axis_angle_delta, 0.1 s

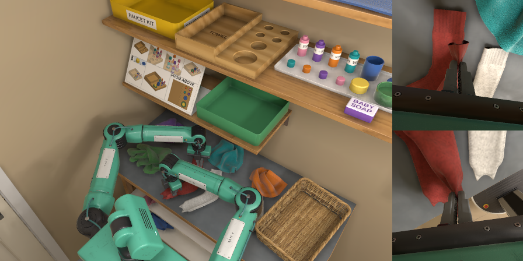R 437 186 69, -1 -1 -100, -40 -92 1, 4. L 643 191 72, 0 -1 -100, 43 -90 0, 4. Base. Camera -156 -465 1362, 54 45 -71, 61 -79 -4

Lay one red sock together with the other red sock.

right position: 0.7 1.5 -0.9; rotation: 0.98 -0.18 0.01 0.2; gripper: 0.5
left position: 0.8 1.5 -0.9; rotation: 0.90 -0.43 -0.04 0.2; gripper: 0.5
base: 0.0 0.0 0.0
